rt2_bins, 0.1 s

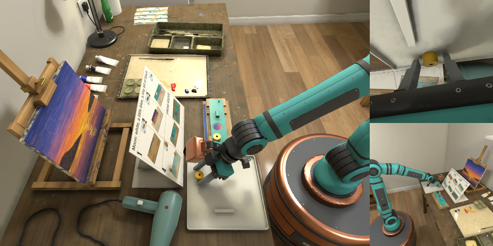R 714 5 23, 64 1 -77, -1 100 0, 46. Base. Camera 811 361 763, -10 -62 -78, -98 21 -4

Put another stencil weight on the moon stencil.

0 128 128 128 130 127 128 214 128 128 128
